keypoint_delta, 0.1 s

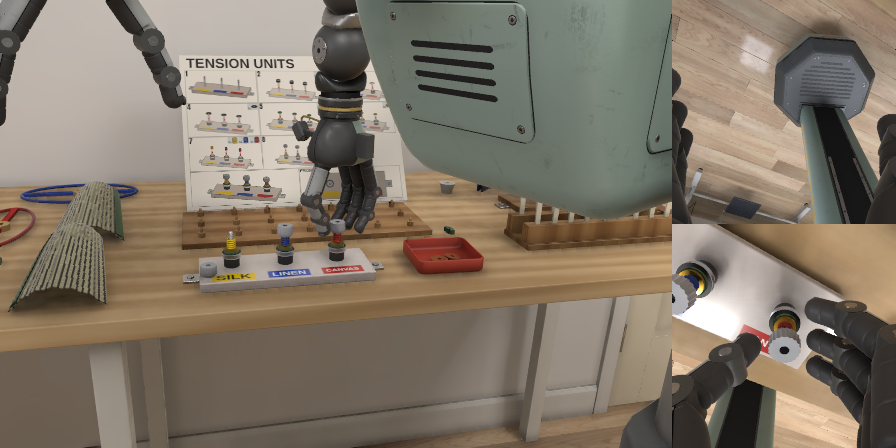R 8 284 806, 0 100 -1, 70 1 71, 31, tips 0 -25 145, 23 23 147, 0 23 147, -23 23 146. L -208 75 514, 0 100 0, 81 0 59, 126, tips 0 76 145, 23 -74 147, 0 -74 147, -23 -74 147. Base. Camera 356, 1 34 94, 100 -2 0

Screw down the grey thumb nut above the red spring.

R500499500524501491477501508t500501500i500500500m500498500r500499500 L500499500500501500500501500 B500500500
